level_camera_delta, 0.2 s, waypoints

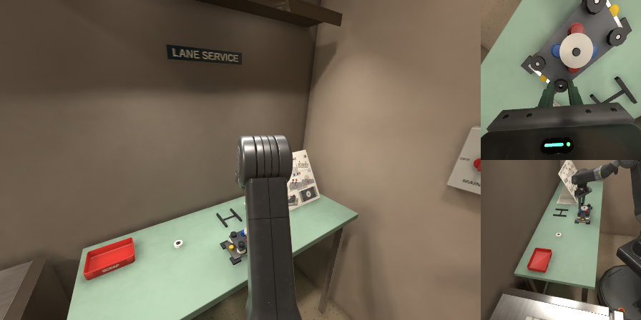R 79 541 671, 0 100 0, -99 0 13, 25. Base. Camera 606, 0 35 94, 100 0 0

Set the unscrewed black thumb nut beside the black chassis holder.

R500499499500500500475 B500500500
